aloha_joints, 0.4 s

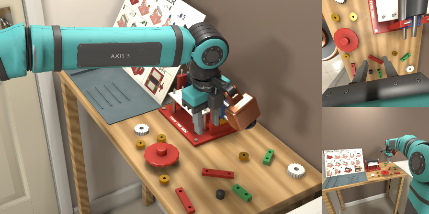R joints 20 -2 99 2 78 71, 622 -202 125, 9 0 -100, 100 -4 9, 42. Base. Camera -31 -902 837, 49 66 -57, 81 -59 0
[0.358, -0.033, 1.726, 0.036, 1.361, 1.247, 0.38, 0.000, 0.000, 0.000]

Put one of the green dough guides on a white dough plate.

[0.509, 0.070, 1.689, 0.012, 1.359, 1.056, 0.32, 0.000, 0.000, 0.000]
